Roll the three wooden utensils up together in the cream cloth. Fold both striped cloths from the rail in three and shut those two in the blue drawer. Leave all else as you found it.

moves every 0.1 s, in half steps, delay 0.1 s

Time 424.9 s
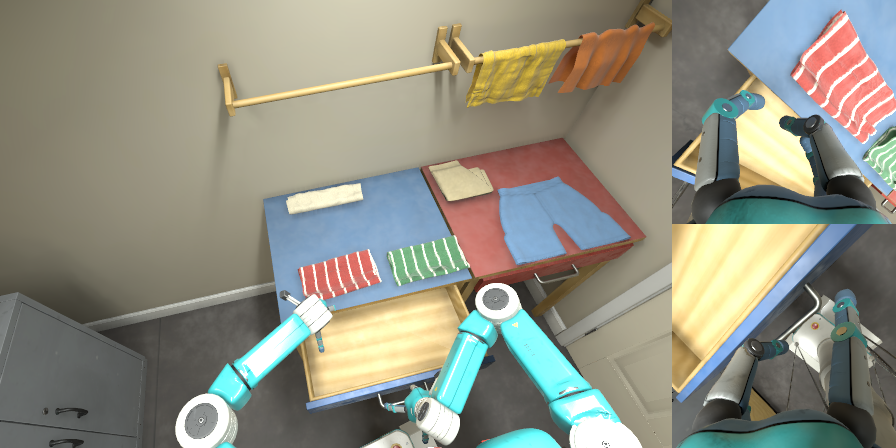C556 R542767286492594533521534408086t500498620i571500625m500598607r429500624e589707325 L475745339490593536479463590090t500502621i536500623m500399604r463500624e434687264

Ri495500501r511500503
R500496500r509500502
R496486509r507500501 L502498502
R492474523498500500500i495500501r505500500 L503498507
R486460538i495500501r504500500 L506498511502500500500
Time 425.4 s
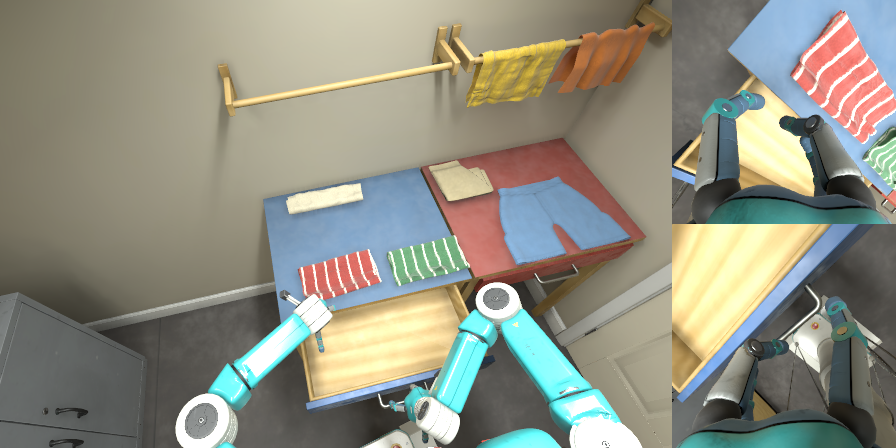C556 R541767286492594533521534408086t500498620i563500627m500598607r443500628e589706326 L475745339490593536479463590090t500502621i536500623m500399604r463500624e434687264

R484450552498500500500r504500500 L507500516
R480446561496500499500i496500500r504500500 L506500520504500501500
R477446567494500499500i497500500r504500500 L506502520504502501500
R474456572i497500500r504500500 L506502522
R473470574496500501500i496500500 L504502521504500501500
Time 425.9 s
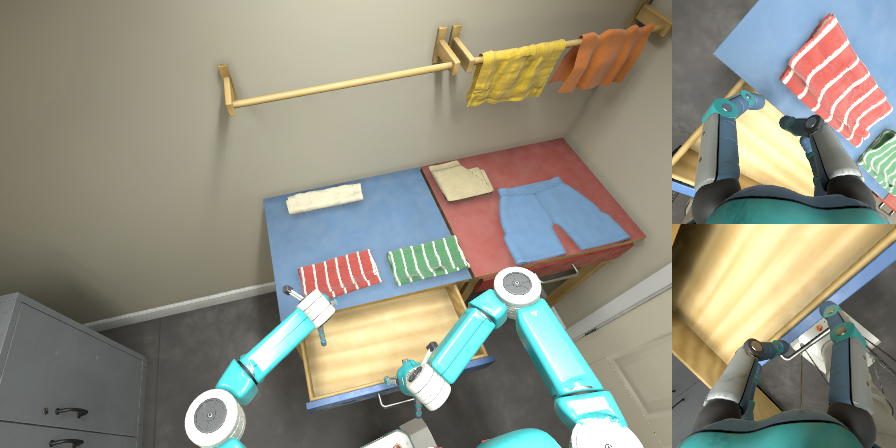C556 R537755301493595530522531407086t500498620i557500628m500598607r449500627e596694330 L476746344490592538479461589090t500502621i536500623m500399604r463500624e438688266

R475486575r503500499 L504502521
R475494577i497500500 L502504521
R473496578498500500500i497500500r503500499 L502504521
R473496578i497500500r503500499 L502504523502500500500
R475498579i497500500r504500499 L502504523
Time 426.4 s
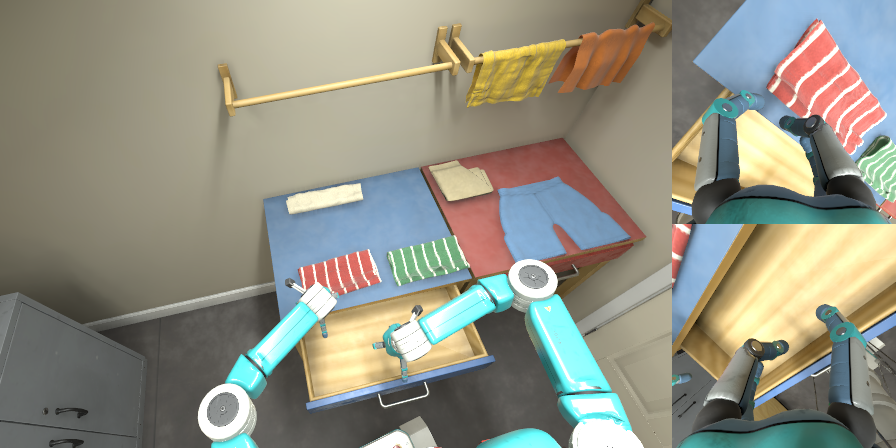C556 R530751322493596527522528407086t500498620i553500628m500598607r454500627e601688331 L477747350490591540479459589090t500502621i536500623m500399604r463500624e443690269

R474498581500500502500i497500499 L502506521502500500500
R472498582r503500499 L502506521502500500500
R472500582i497500499r503500499 L500506522
R471500584500500500500i496500499r503500499 L500506522502500500500
R471502584498500500500i496500499r503500499 L500506522
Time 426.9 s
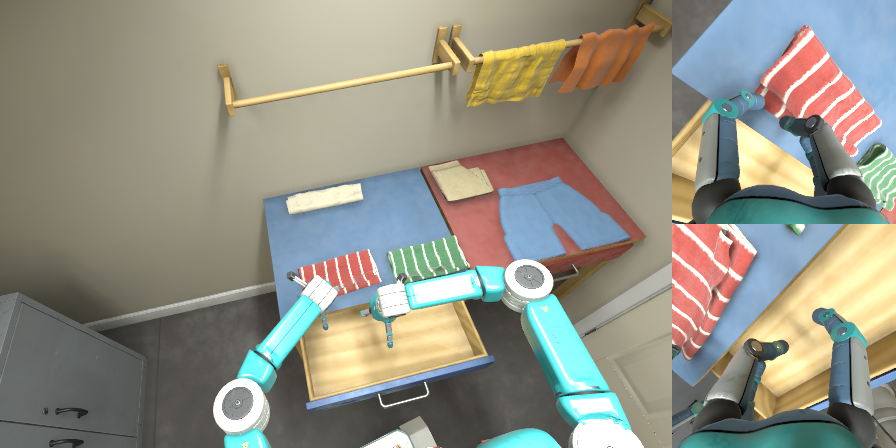C556 R522752344494596526522527406087t500498620i548500627m500598607r459500625e597688331 L477750357490591541479458588090t500502621i536500623m500399604r463500624e449691271

R473502586i496500499r503500499 L498508522502500500500
R473504586i496500499r503500499 L500508522
R474504583i496500499 L498508520502500500500
R475504575500500502500i496500499 L499506518
R482502560i496500499 L497504514502500500500
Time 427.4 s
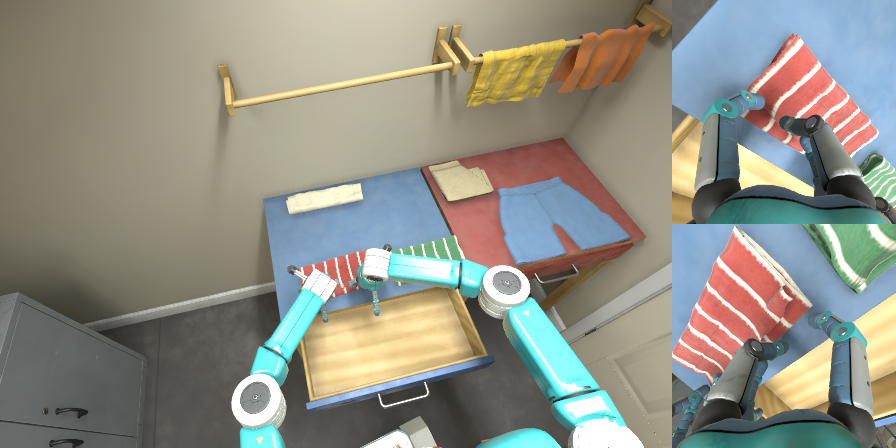C556 R515754367494597524523525406087t500498620i542500625m500598607r463500624e584691328 L477753363490590542479457588090t500502621i536500623m500399604r463500624e457694274

R488502542i497500499 L498502510
R496500522i497500499
hold
Ri498500499
R500496498
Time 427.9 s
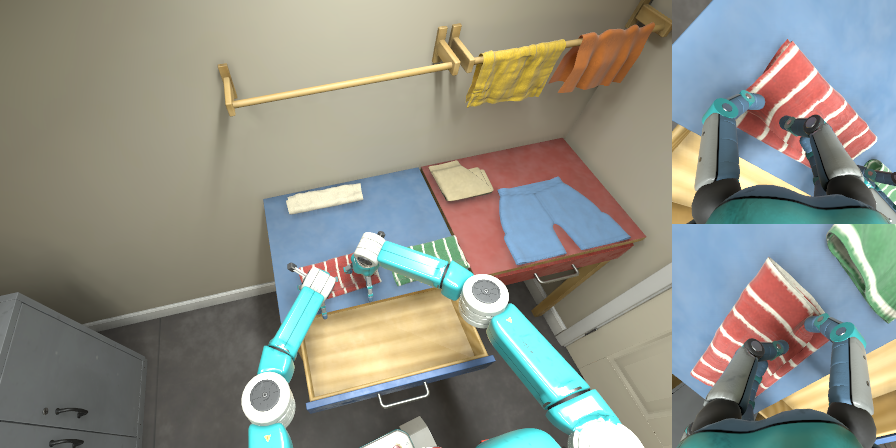C556 R512755377494597523522524406087t500498620i538500624m500598607r463500624e575692324 L476754366490590542479457588090t500502621i536500623m500399604r463500624e460695274

hold
R500500498 L500500498
R500504498 L500504500
R502508498 L500508500
R502510498 L500510500
R502512498 L500512500
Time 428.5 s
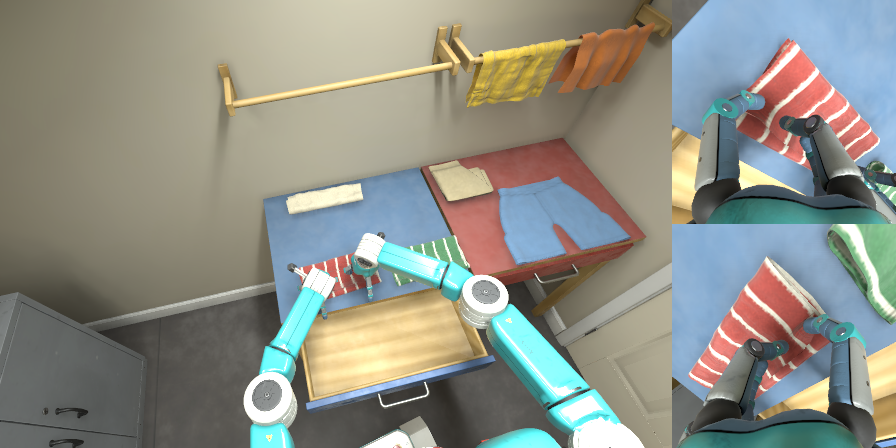C556 R512757377494597524522524406087t500498620i536500623m500598607r463500624e574693324 L476755366490590542480456588090t500502621i536500623m500399604r463500624e461695275

R502514498 L500512500
R502516500 L500514500
R502514500 L502514500
R500512498 L500512500
R502512498 L500510500
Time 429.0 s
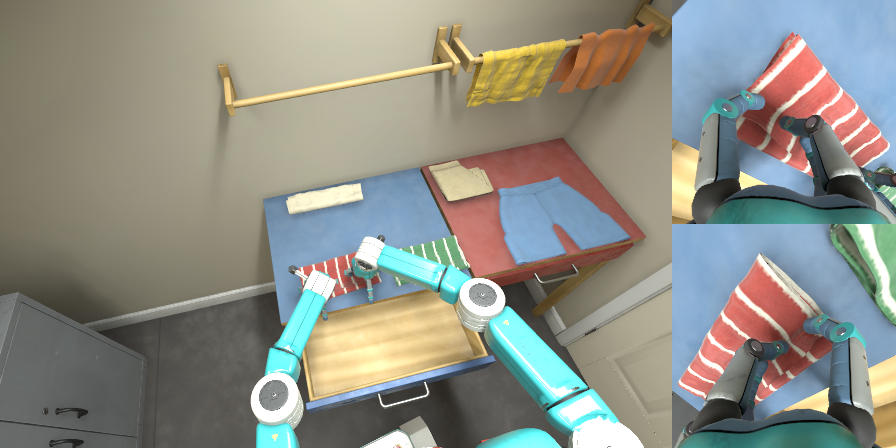C556 R512761377494597523522524406087t500498620i536500623m500598607r463500624e574695323 L476760366490590542480456588090t500502621i536500623m500399604r463500624e464698275

R502510498 L500508498
R500506498 L500504498
L500500500
R500498498
hold
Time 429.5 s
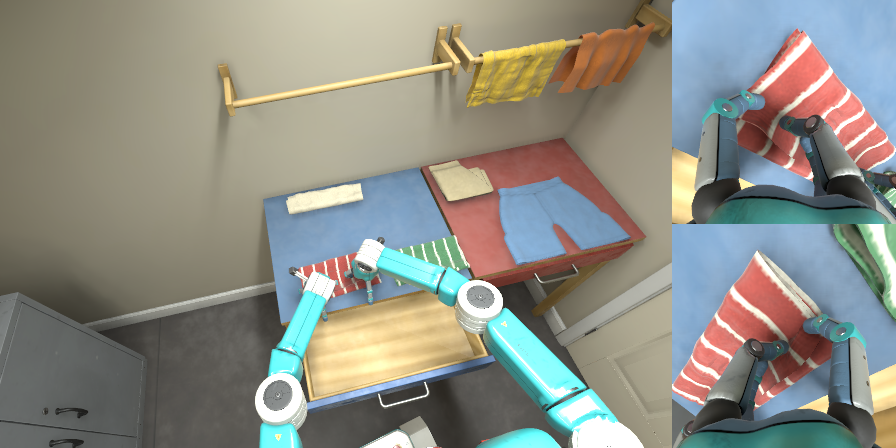C556 R512764377494597523523524406087t500498620i536500623m500598607r463500624e573697323 L476762367490590542480457588090t500502621i536500623m500399604r463500624e466699275

hold
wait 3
L498496498
hold
L500496498
hold
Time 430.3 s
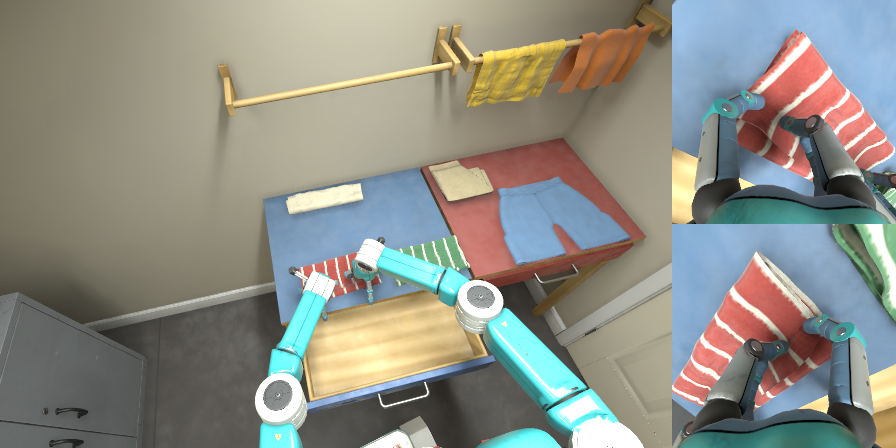C556 R512764377494597523522524406087t500498620i536500623m500598606r463500624e573697323 L476762367490590542480456588090t500502621i536500623m500399604r463500624e466699275

hold
R500498498498500500500
R500500498494500499500 L500498498
R500500498494500499500 L500500498
R500502500494500499500 L500502498
R500502500494500499500
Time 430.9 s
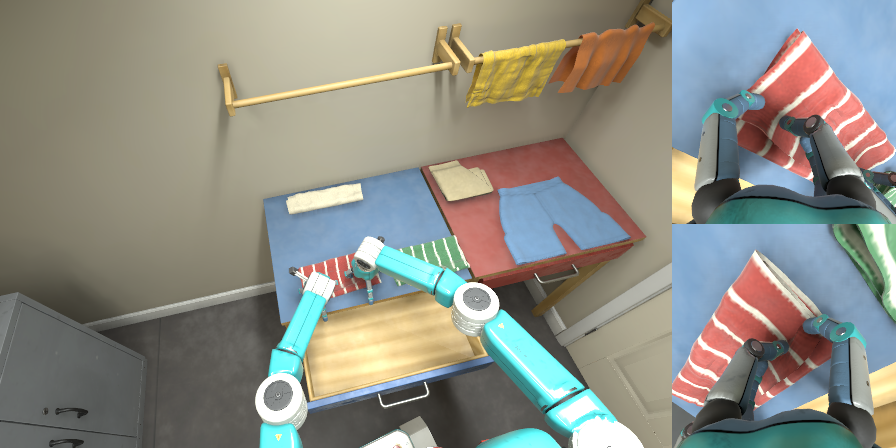C556 R512764377495598520523521405087t500498620i536500623m500598606r463500624e571697321 L476762367490590542480456588090t500502621i536500623m500399604r463500624e466699275

R500502498494500499500 L500500498
hold
hold
R500502498
hold
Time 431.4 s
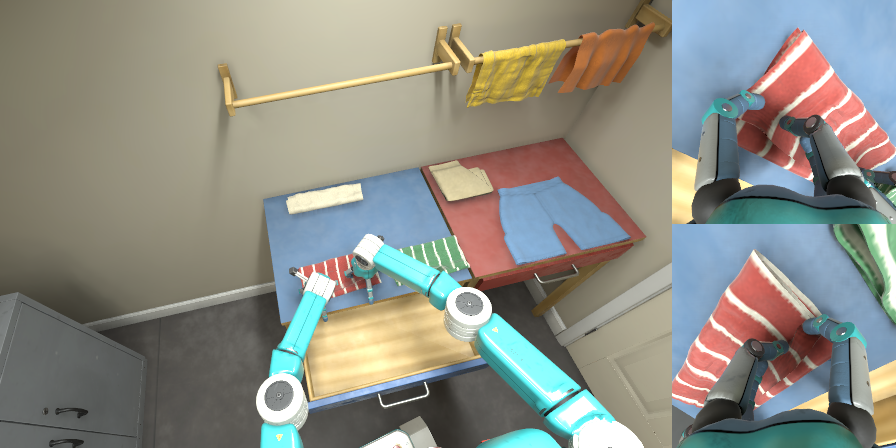C556 R512764377496598517523517404087t500498620i535500623m500598606r463500624e566697319 L476762367490590542480456588090t500502621i536500623m500399604r463500624e466700275

hold
R501502494502500500500 L501498496502500500500
R502502490506500501500 L502500492506500503500
R502502488507502503500 L502500490507500503500
R503502482509502504500e546496523 L503500486508500502500
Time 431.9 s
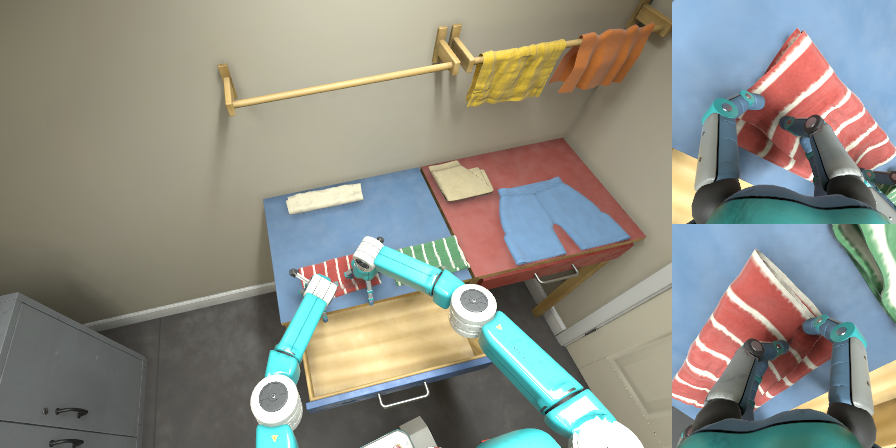C556 R512764376496598520523520405087t500498620i535500622m500598606r463500624e569697321 L476763366488589545480454586090t500502621i536500623m500399604r464500624e463700274

R504504480513500505500e548492524 L503500482510500502500
R506504479517500505500e551494522 L504500480512500502500e457494490
R507504477519500506500 L504500480512500502500
R507504477521500506500 L503500482512500502500
R507506477521500506500 L503500482514500503500
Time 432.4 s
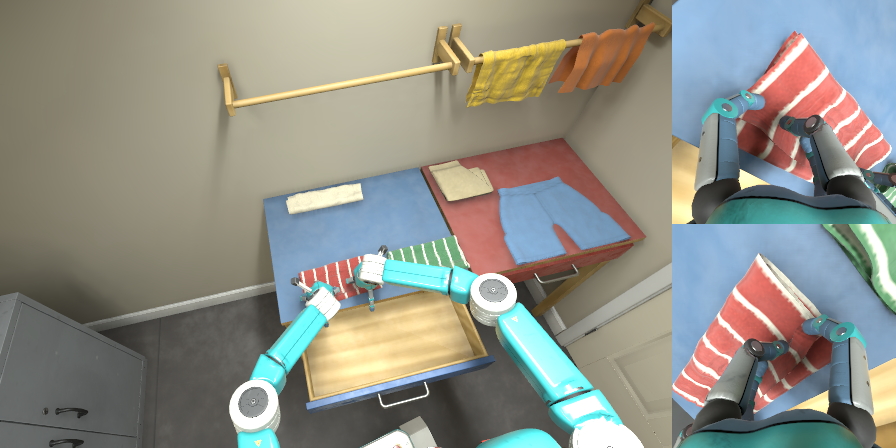C556 R513764372492593535522536409087t500498620i535500622m500598606r463500624e581695326 L477763362486583553481445581090t500502621i536500623m500399604r464500623e453699271

R507506477521500506500 L503500482514500503500
R507506477521502506500 L503500484513500505500
R506506479521502506500 L503500484511500504500
R506506479519500506500 L503500484512500502500
R504506480517500505500 L502500488510500502500
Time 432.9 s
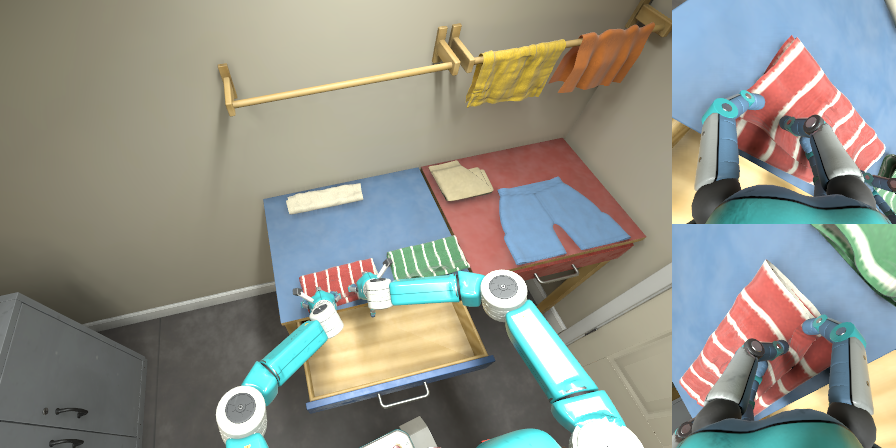C556 R514764368487583554519555419087t500498620i535500622m500598606r463500624e588695328 L477763358484576563483435574090t500502621i536500623m500399604r464500623e446700269

R503506484513500505500 L502500490508500502500
R504506489509500504500 L502500492506500501500
R504504491
hold
L500498500
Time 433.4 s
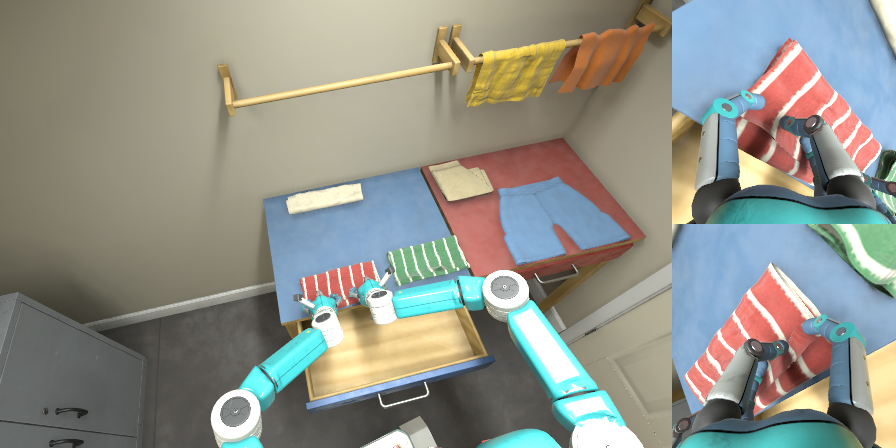C556 R514764365485577562518563425087t500498620i535500622m500598606r463500624e589696328 L478763356483572567484431570090t500502621i536500623m500399604r464500624e444701267

hold
hold
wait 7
R503504494502500502500 L501498496504500501500
R504506491506500503500 L502500492506500501500
R505506485509500504500 L502500488508500502500
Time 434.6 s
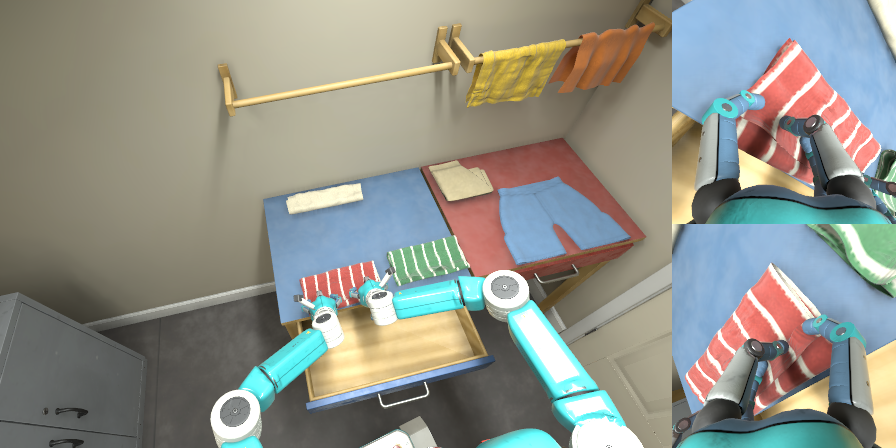C556 R514764365485576563518565426087t500498620i535500622m500598606r463500624e590696328 L478763356483571568484429569090t500502621i536500623m500399604r464500624e444701267

R506506481511500504500 L503500486509500504500
R506506479515500505500 L503500482513500505500
R505506476517500505500 L504500480516500503500
R505508474517500505500 L504500480516500503500
R505508474519500506500 L504500480515500505500
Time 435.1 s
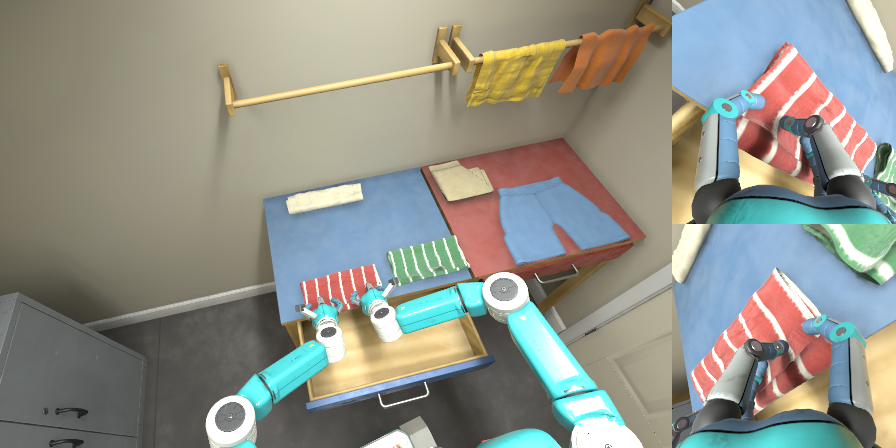C556 R515764361482566573515575436087t500498620i535500623m500598606r463500624e591698328 L478763352481562576487422561090t500502621i536500623m500399604r464500624e441704264

R507508475519502506500 L504502480515500505500
R507508477517502505500 L504500480516500503500
R505508476515500505500 L503500482514500503500
R504506478513500505500 L503500484512500502500
R505506483511500504500 L502500488510500502500
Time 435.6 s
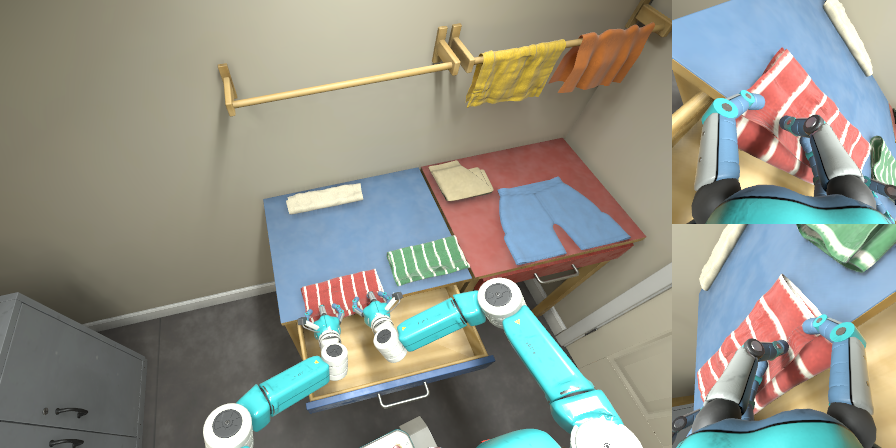C556 R516764356480552583512586450087t500498620i535500623m500598606r463500624e589703327 L479763348479551584489414550090t500502621i536500623m500399604r463500624e438709261

R505506487507500503500 L502500490506500501500
R504504491504500503500
L500498498502500500500
R501504494
hold
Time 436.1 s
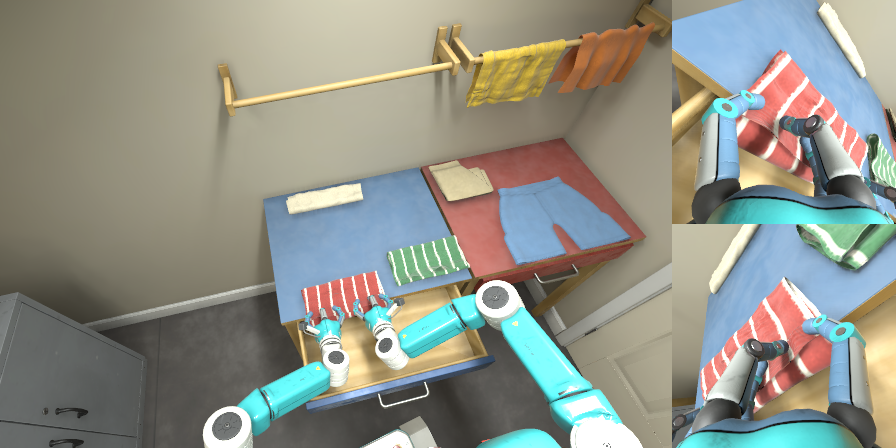C556 R516764354479546586510589455087t500498620i535500623m500598606r463500624e589705326 L479763346479547586490412546090t500502621i536500623m500399604r463500624e438711260

Rm500497502
Rm500491507
Rm500491507
Rm500491506
Rm500491506
Rm500491506
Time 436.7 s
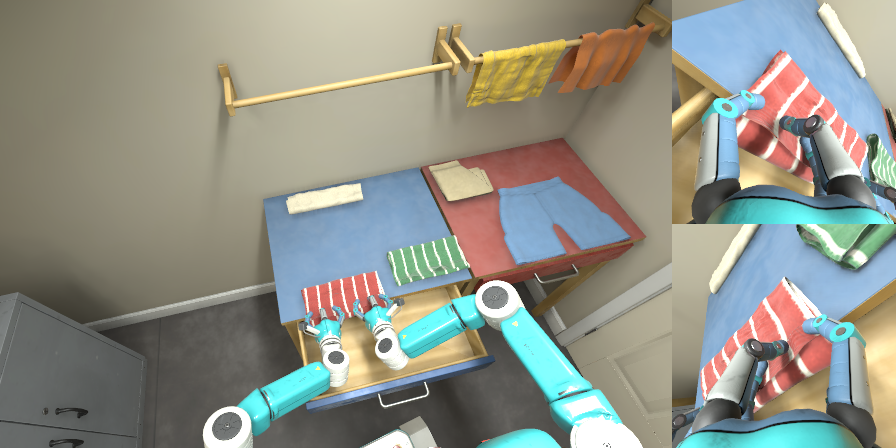C556 R516764354479546586510589455078t500498620i535500623m500589613r463500624e589705326 L479763346479547586490412546090t500502621i536500623m500399604r463500624e438711260

Rm500490505
Rm500490505
Rm500490504
Rm500490504
Rm500490503
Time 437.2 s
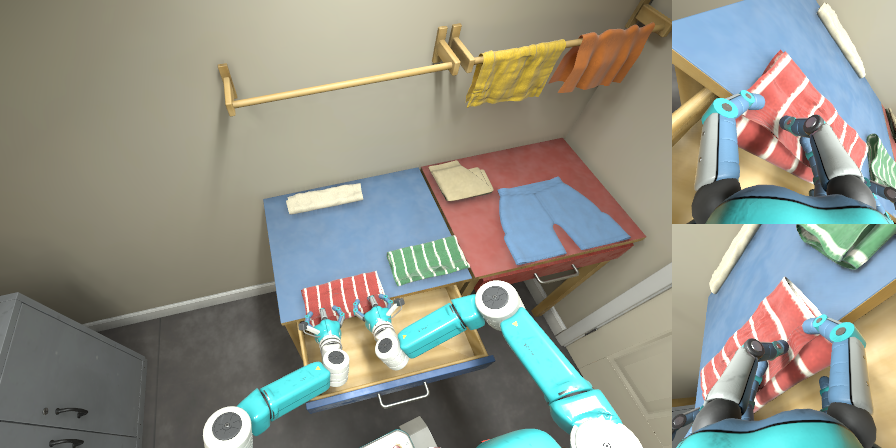C556 R516764354479546586510589455064t500498620i535500623m500575621r463500624e589705326 L479763346479547586490412546090t500502621i536500623m500399604r463500624e438711260

Rm500490503
Rm500490503
Rm500490502 Lm500501501
Rm500489502 Lm500508508
Rm500489501
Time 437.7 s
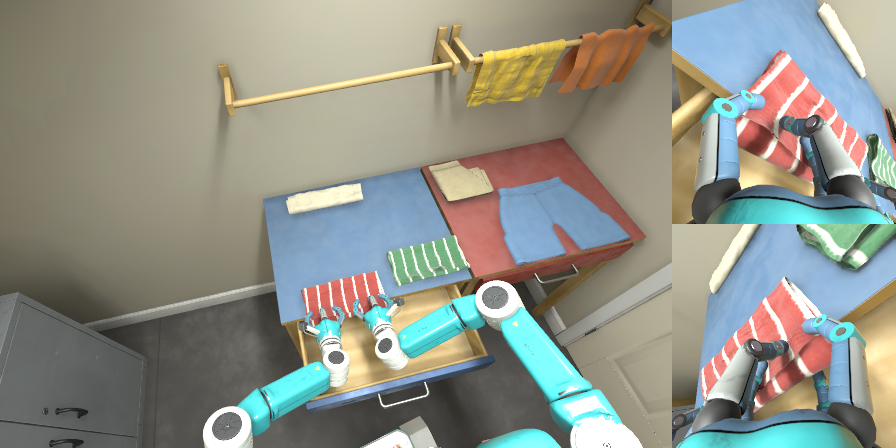C556 R516764354479546586510589455049t500498620i535500623m500561625r463500624e589705326 L479763346479547586490412546090t500502621i536500623m500399604r463500624e438711260

Rm500489501 Lm500508508
Rm500489500 Lm500509507
Rm500489500 Lm500509507
Rm500490500 Lm500509506
Rm500490499 Lm500509506
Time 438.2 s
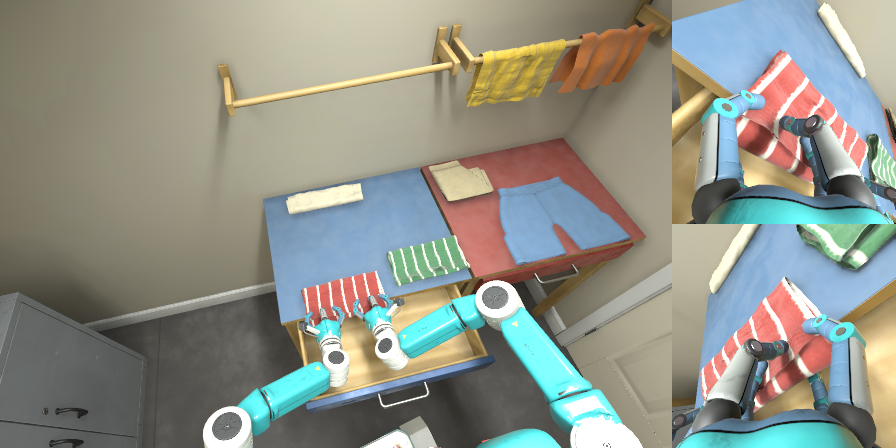C556 R516764354479546586510589455033t500498620i535500623m500545626r463500624e589705326 L479763346479547586490412546078t500502621i536500623m500411615r463500624e438711260

Rm500490499 Lm500510506
Rm500490498 Lm500510505
Rm500490498 Lm500510505
Rm500490498 Lm500510505
Rm500490497 Lm500510504
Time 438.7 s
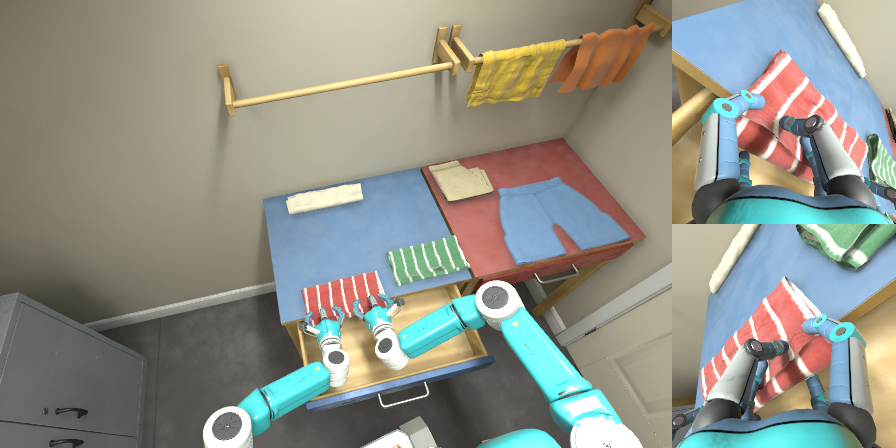C556 R516764354479546586510589455021t500498620i535500623m500533625r463500624e589705326 L479763346479547586490412546064t500502621i536500623m500425623r463500624e438711260

Lm500511504
Lm500511504
Rm500490498 Lm500511503
Lm500511503
Lm500511502
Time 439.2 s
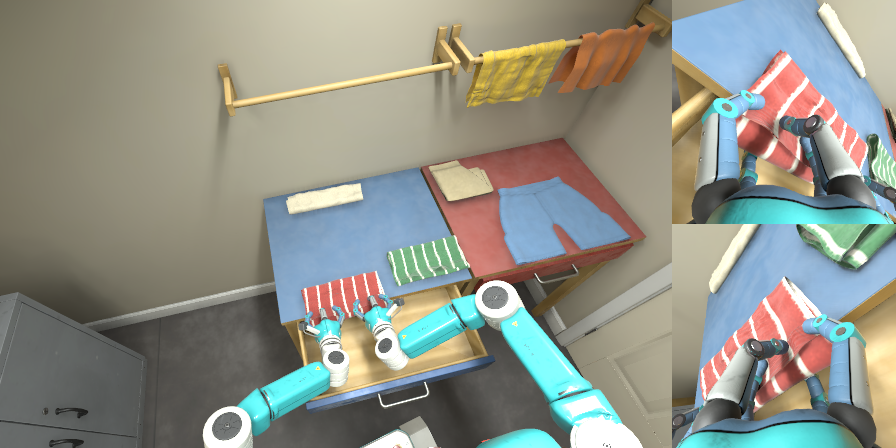C556 R516765354479546586511589455021t500498620i535500623m500532625r463500624e589705326 L479763346479547586490412546049t500502621i536500623m500439629r463500624e438711260

Lm500511502
Lm500511501
Lm500511501
Lm500511501
Lm500511500
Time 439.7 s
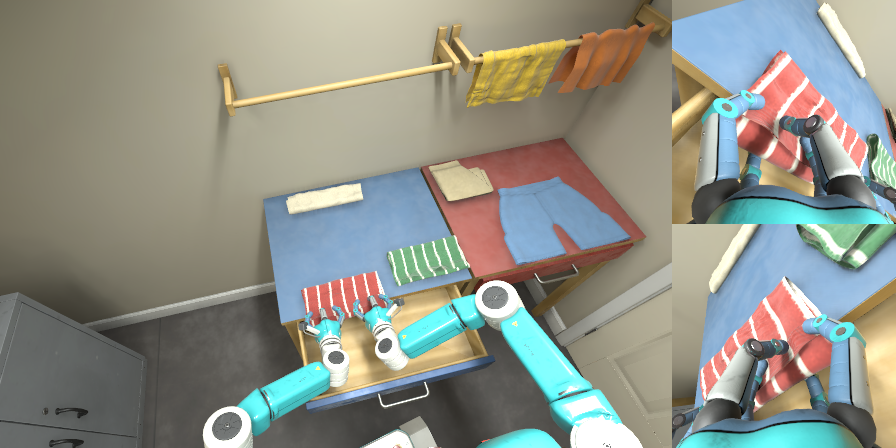C556 R516765354479546586511589455021t500498620i535500623m500532625r463500624e589705326 L479763346479547586490412546033t500502621i536500623m500456632r463500624e438711260

Lm500511500
Lm500511499
Lm500511499
Lm500511499
Lt500499499
Lt500498498
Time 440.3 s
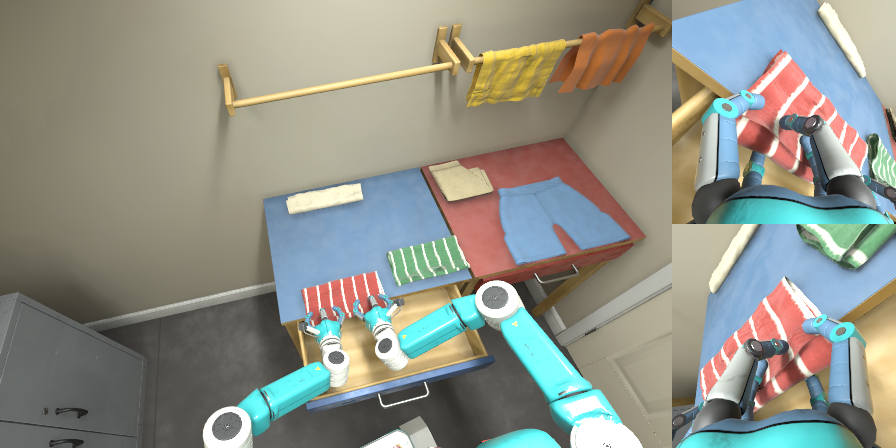C556 R516765354479546586511589455021t500498620i535500623m500532625r463500624e589705326 L480763346479547586490412546022t500502621i536500623m500467632r463500624e438711260

hold
hold
Lt500499499
Lt500499498
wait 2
R500504498496500501500 L500498502498498500500t500499498
R500502498492500500500 L500498502494498499500t500498498
R503502496488500500500 L500496502492500498500t500498498
R501502496486500499500 L498496502488500498500
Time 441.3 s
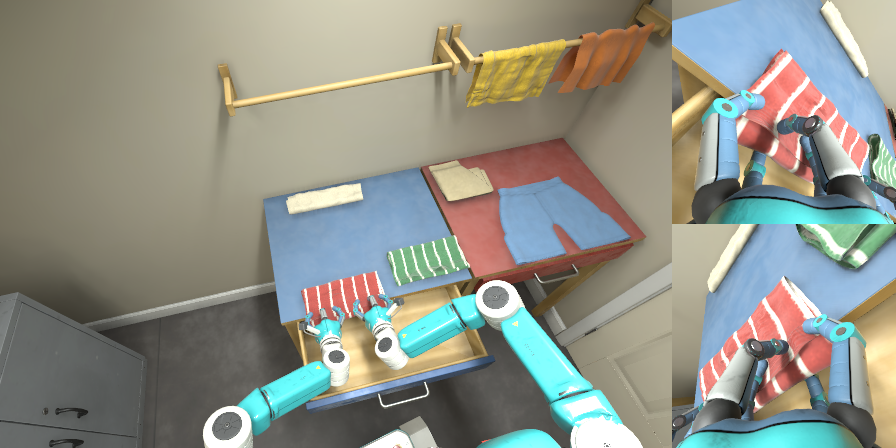C556 R516765354479548585511588453021t500498620i535500623m500532625r463500624e589704326 L480763346478549584489413548016t500499616i536500623m500469632r463500624e438710260

R501502496484500499500 L500496500486500497500e500478508
R501502496482500499500m500494498 L500496500484500497500
R503502496480500498500m500495498 L500496500485500495500m500505499
R501502496480500498500m500495498 L500496500485500495500t500501501m500505499
R501502494482500499500 L500496498484500497500m500506499
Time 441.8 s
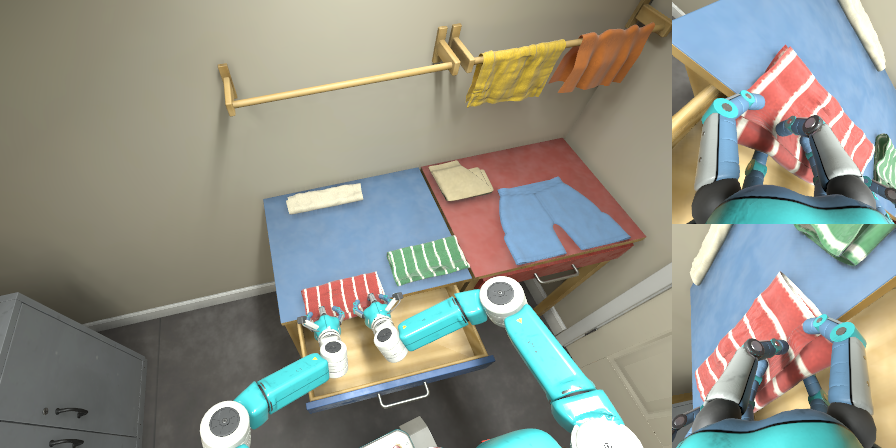C556 R516764354481559578514580442011t500498620i535500623m500523623r463500624e590701327 L479763346480560577487420559009t500497614i536500623m500474631r463500624e438705262

R501502494484500499500 L502496498486500497500
R503502496486500497500 L502498498489500496500t500499498
R501502496490500500500 L502498498493500497500t500499499
R501502496494500501500 L500498498496500499500t500499499
Lt500499499
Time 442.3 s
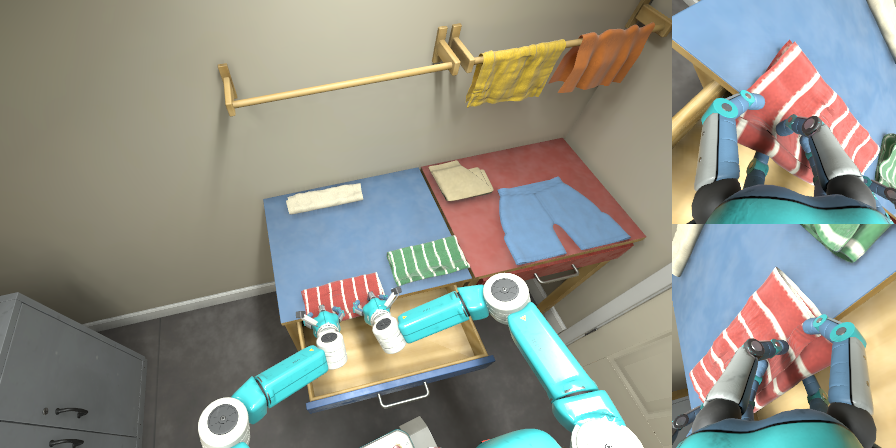C556 R516764354483569571516573433008t500498620i536500623m500520622r463500624e591699328 L480763346482569570484428567004t500497614i536500623m500480630r463500624e438702263

hold
L500498500t500500499
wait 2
R503502494500500502500 L501496496
R503500493502500502500 L501496494502500500500
R502500490 L502494492504500501500
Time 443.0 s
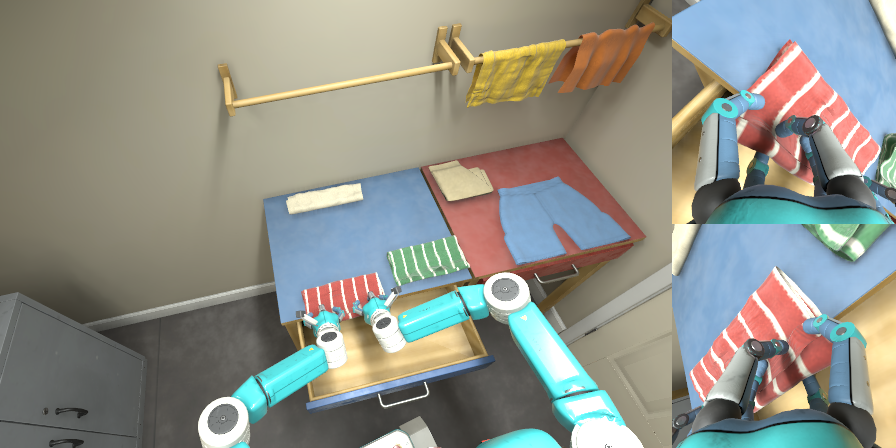C556 R516764354483569570516572433008t500498620i536500623m500520622r463500624e592699328 L480763345482570570484428568003t500497613i536500623m500480630r463500624e438701263

R502498488504500501500 L502492490506500501500t500500501
R503496486506500501500 L502492490506500501500
R503494486506500503500 L502492488506500501500
R503492486506500503500 L502490488506500501500t500501501
R504490489506500501500 L502490488508500502500t500501501
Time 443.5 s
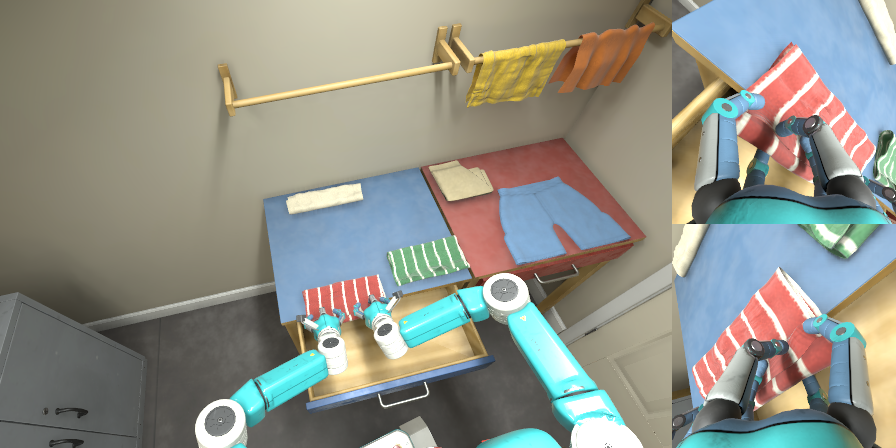C556 R517764351482566573515575436008t500498620i536500623m500520622r463500624e591700328 L480762343482566573485425565003t500497614i536500623m500480630r463500624e436702262

R504492489506500501500 L504492489
R502492490506500501500 L504494489504500501500
R502494492504500501500 L502494492504500503500t500499499
R501494494 L501496494504500503500t500499498
R501496496502500500500 L501494496
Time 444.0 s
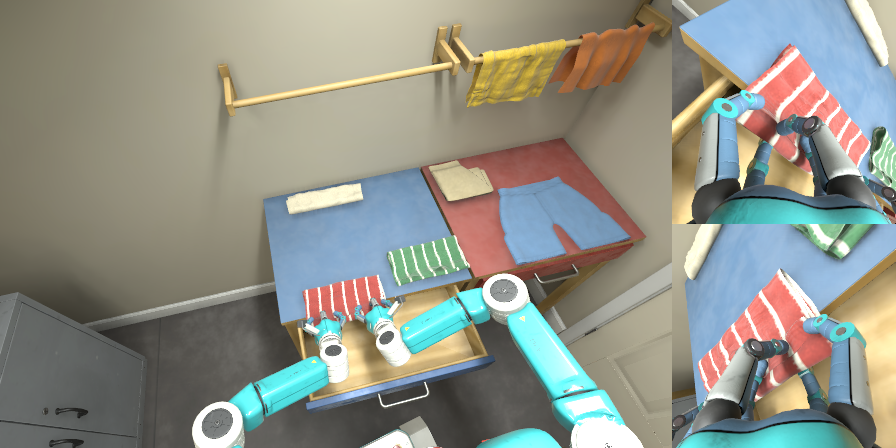C556 R517762349481562576514578439008t500498620i536500623m500520622r463500624e591700328 L481760341481562576486422561004t500498615i536500623m500480630r463500624e435703261

hold
L500496498
hold
Lt500504502m500496500
Lt500507502
Lt500507502m500496500
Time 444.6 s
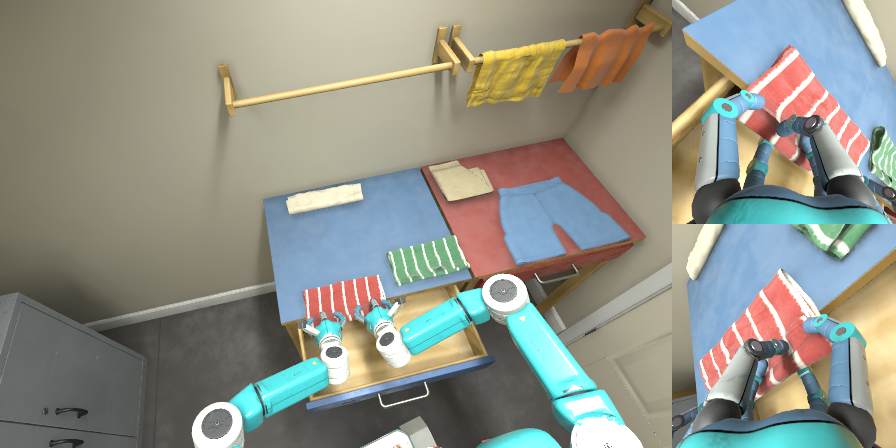C556 R517762349481562576514579440008t500498620i536500623m500520622r463500624e591700328 L481760341480562576487421560007t500499614i536500623m500479630r463500624e435703261

Lt500507502m500496500
Lt500505501m500496500
Lm500496500
Lm500496500
Lt500502501m500496500
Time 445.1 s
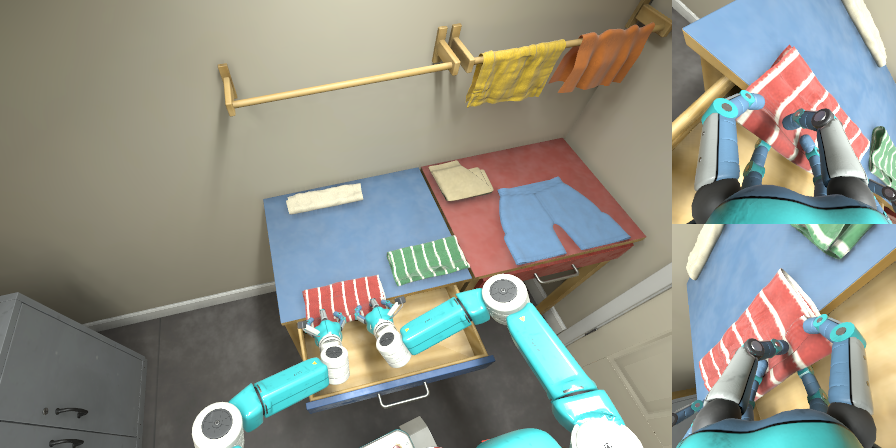C556 R517762349481562576514579440008t500498620i536500623m500520622r463500624e591700328 L481760341480562576487421560020t500507616i536500623m500473630r463500624e435703261

Lt500504505m500496500
Lt500506506m500496499
Lt500505505m500496499
Lt500504503m500496499
Lm500496499
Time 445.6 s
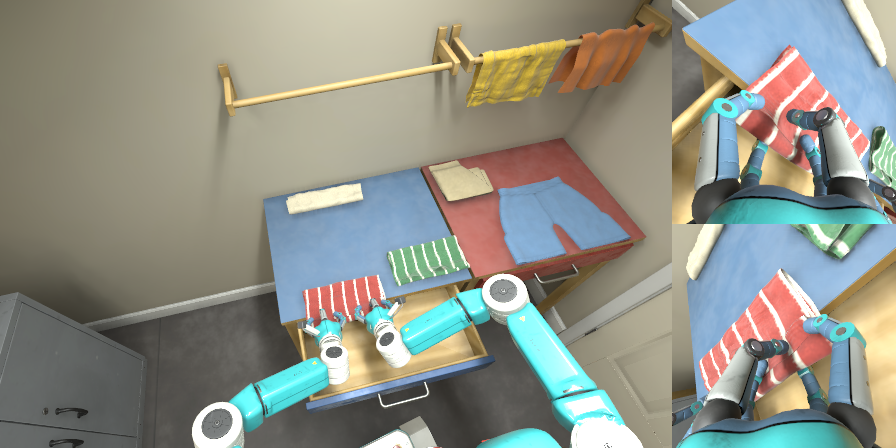C556 R517762349481562576514579440008t500498620i536500623m500520622r463500624e591700328 L481760341480562576487421560032t500514622i536500623m500468629r463500624e435703261

Lm500496499
Rt500492502m500504500 Lm500496499
Rt500492501m500507501 Lm500496499
Rt500492501m500507501 Lm500496499
Rt500494501m500508502 Lm500497499
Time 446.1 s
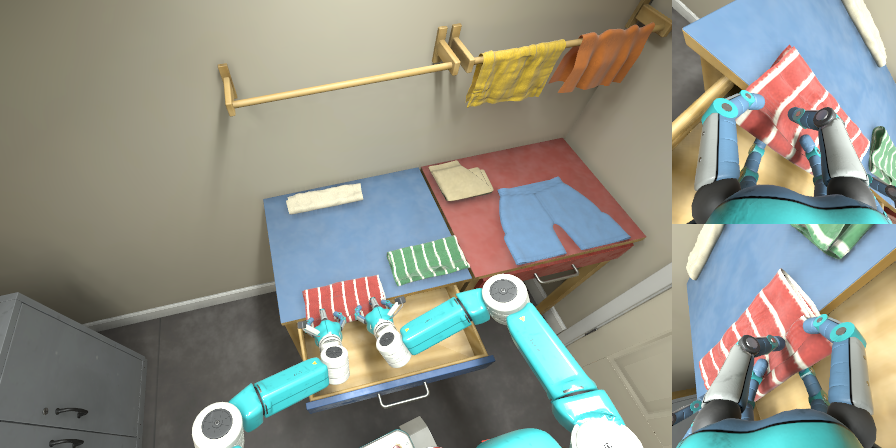C556 R518762349481562576514579440019t500491621i536500623m500524622r463500624e591700328 L481760341480562576487421560039t500515623i536500623m500463628r463500624e435703261

Rm500507501 Lm500499499
Rt500496501 Lm500501499
Rt500498501 Lm500502499
Lm500502499
Lm500502499
Lm500502499
Lm500502499
Lm500502499
Lm500502499
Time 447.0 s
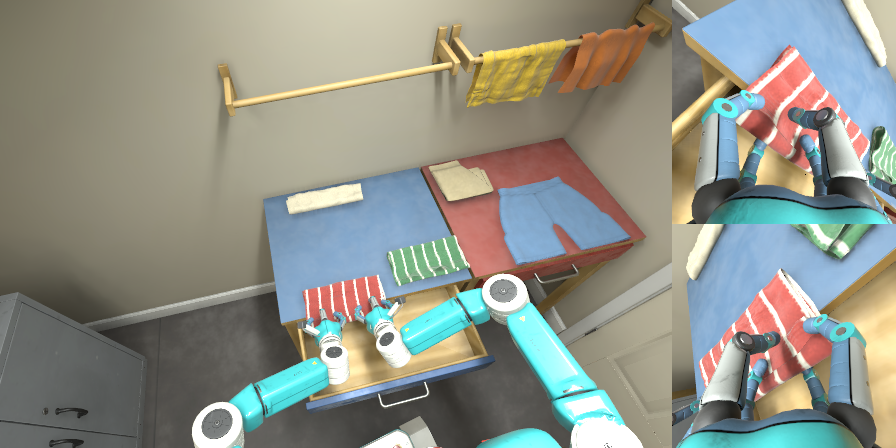C556 R517762349481562576514579440033t500485623i536500623m500532623r463500624e591700328 L481760341480562576487421560036t500515623i536500623m500466625r463500624e435703261

R500496498 Lm500502499
R500494498502500500500 L500494500502500500500m500502499
R500490500504500503500 L500490502504500501500m500502499
R502488502507500503500 L499486504508500502500m500501499
R502488502510500502500 L499484506510500502500
R499488504512500502500 L498486508512500502500
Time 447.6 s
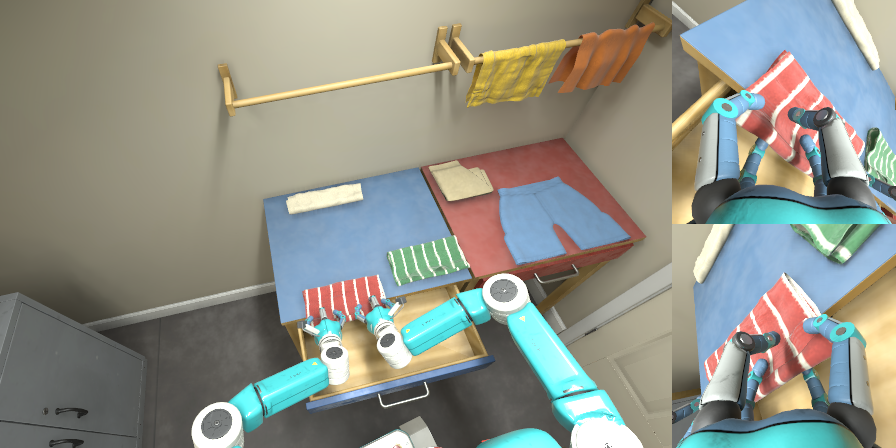C556 R518760349480558579512581443033t500485623i536500623m500532623r463500624e591700328 L480758342480558579487419557033t500515623i536500623m500469623r463500624e435703261

R497488507512500502500 L498488510512500502500
R498490512510500502500 L498490512509500504500
R498492512510500502500 L497492514509500504500
R497494514508500502500 L497492516510500502500
R497496514508500502500 L497494514508500502500
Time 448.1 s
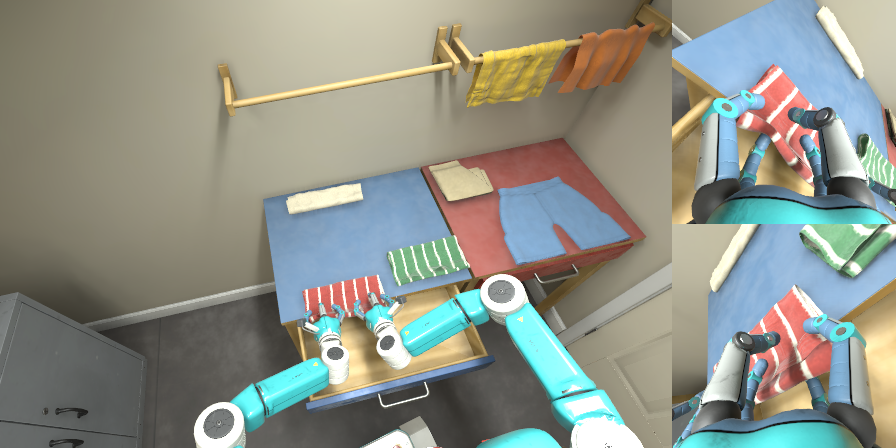C556 R517758352479550584511586451033t500485623i536500623m500532623r463500624e590700328 L480756345478550584489414549033t500515623i536500623m500469623r463500624e435704261

R498496512 L498496512
R498496508504500503500 L498498508504500501500
R499496504
hold
hold
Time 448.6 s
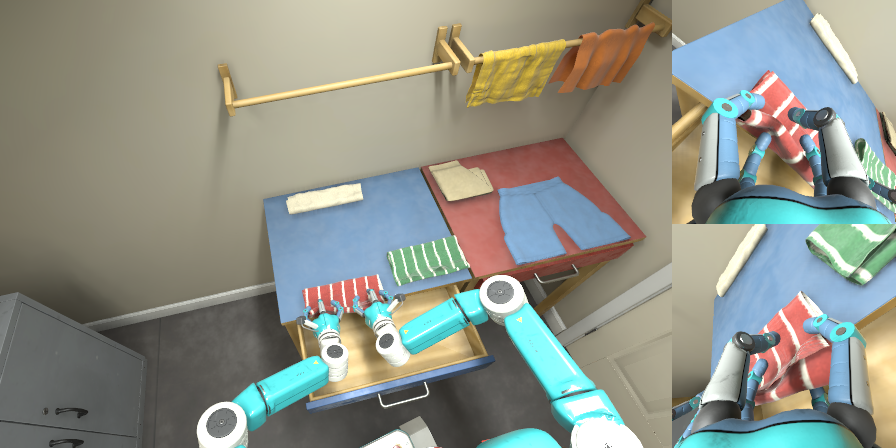C556 R516758355478547586510588454033t500485623i536500623m500532623r463500624e590700328 L479756348478547586490412546033t500515623i536500623m500469623r463500624e436705262

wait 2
Lm500493500
Lm500490501
Lm500490501
Lm500490501
Lm500490500
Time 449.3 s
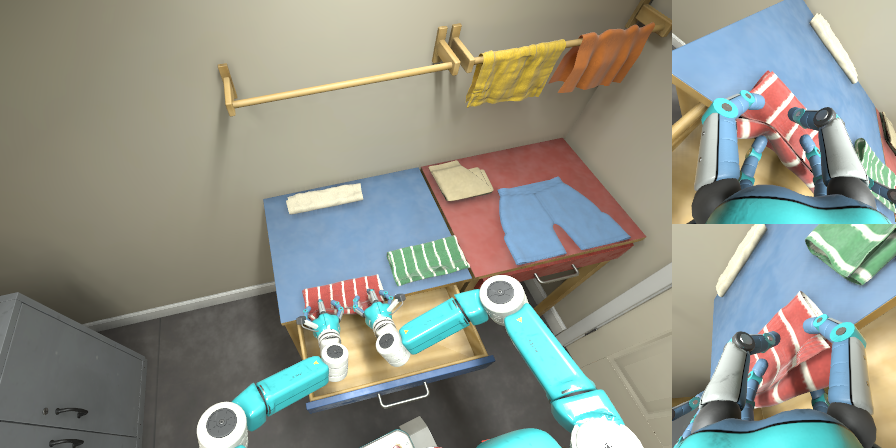C556 R516758355478547585509588454033t500485623i536500623m500532623r463500624e590700328 L479756348478547586490412546041t500515623i536500623m500460624r463500624e436705261

Lm500490500
Lm500490500
Lm500490499
Lm500491499
Lm500492499
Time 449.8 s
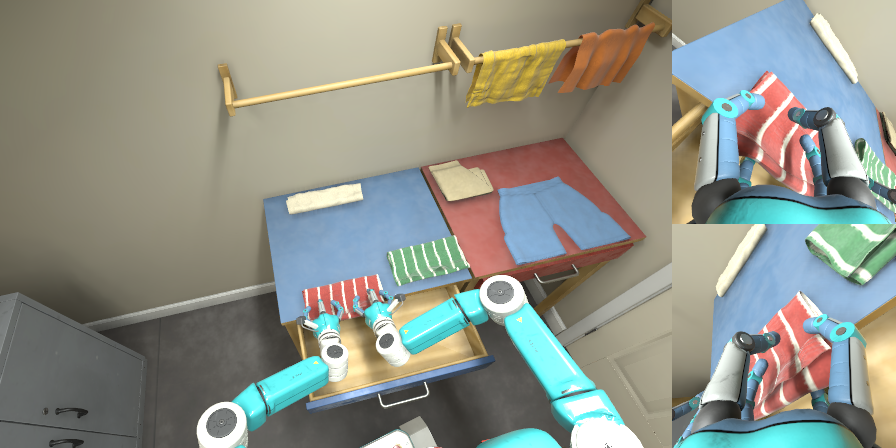C556 R516758355478547585509588454033t500485623i536500623m500532623r463500624e590700328 L479756348478547586490412546056t500515623i536500623m500446624r463500624e436705261

hold
Lm500496500
Lm500497500
Lm500497500
R500498498498500500500 Lm500497500
R500498498494500499500 L500500500m500497500
R500498500491500496500 L500504500m500497500
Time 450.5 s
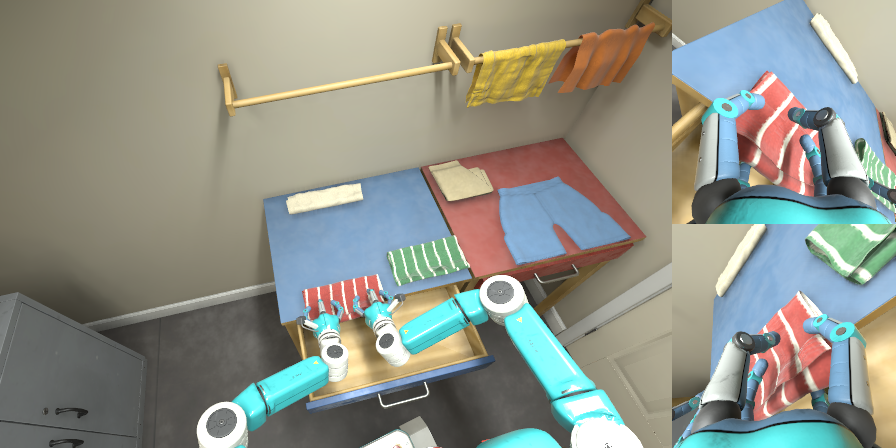C556 R516758355478548585510588453033t500485623i536500623m500532623r463500624e590700328 L479756348478547586490412546065t500515623i536500623m500437623r463500624e436705261

R500500500489500496500 L500506498m500497500
R500504500486500497500 L500508498
R500506500484500497500 L500510498
R500506500485500495500 L500510500
R500506498484500497500 L500510500
